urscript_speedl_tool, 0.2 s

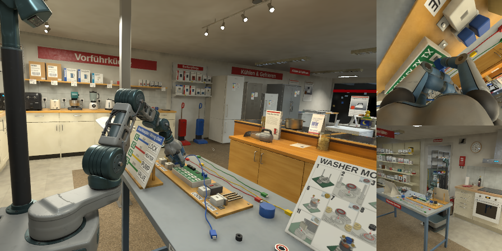R -21 393 1179, 44 86 27, 75 -52 42, 0, tips 0 21 129, 17 0 157, 0 -19 96, -16 0 156. Base. Camera 467, 1 15 99, 100 -5 0

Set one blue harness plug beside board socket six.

speedl(in_tool([-0.004, 0.003, 0.002, 0.00, 0.00, 0.00]), a=5)
rq_move(255)
set_thumb([0.000, 0.000, 0.000])
set_index([0.000, 0.000, 0.000])
set_middle([0.000, 0.000, 0.000])
set_ring([0.000, 0.000, 0.000])
set_base([0.000, 0.000, 0.00])
